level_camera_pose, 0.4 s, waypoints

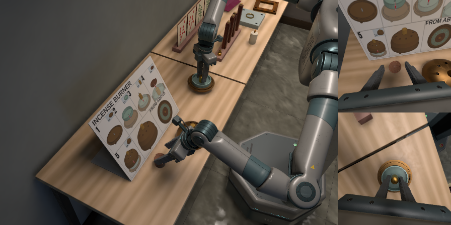R 186 1013 1153, 0 100 0, 48 0 -88, 32. L 3 991 684, -50 83 26, 47 0 88, 75. Camera 1867, 2 74 67, 100 -3 0
R546753538500600500548500412032 L501748421450583526547500588075

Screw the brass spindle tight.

R546754538501600500510500400013
